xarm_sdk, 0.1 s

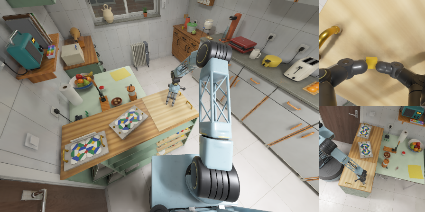R 815 22 35, 0 1 -100, -91 42 0, 13, tips 0 -20 158, 30 115 165, 0 17 161, -30 113 166. Base. Camera 16 200 908, 62 -3 -79, -4 -100 0
arm.set_servo_cartesian([814.7, 22.5, 35.3, -180.0, 0.3, -114.8])
arm.set_gripper_position(74)
arm.move_thumb(0.0, -19.9, 158.3)
arm.move_index(30.3, 115.4, 165.0)
arm.move_middle(0.0, 16.6, 160.6)
arm.move_ring(-30.3, 113.0, 165.9)
base.move(0.0, 0.0, 0.0)

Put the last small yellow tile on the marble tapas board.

arm.set_servo_cartesian([797.8, 47.2, 53.1, -180.0, 0.3, -113.3])
arm.set_gripper_position(0)
arm.move_thumb(0.0, -17.4, 157.3)
arm.move_index(30.3, 118.1, 163.2)
arm.move_middle(0.0, 12.6, 158.5)
arm.move_ring(-30.3, 113.4, 165.3)
base.move(0.1, 0.0, 0.0)
